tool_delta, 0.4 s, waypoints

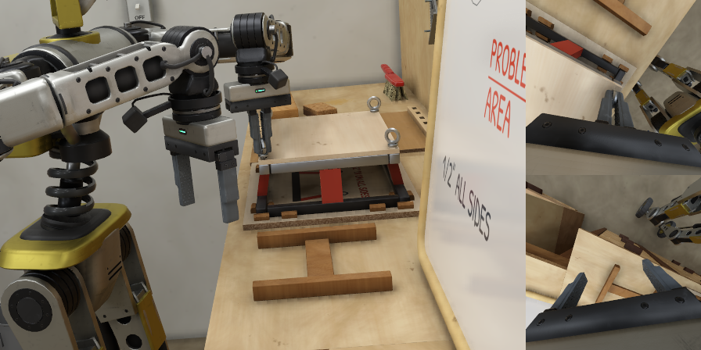R -107 329 1000, 0 100 0, -60 0 80, 99. L -34 351 1376, 0 100 0, -97 0 -26, 7. Base. Camera 492, -3 28 96, 100 10 0

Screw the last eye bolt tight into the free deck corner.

R500500500 L500500500500500506538 B500500500
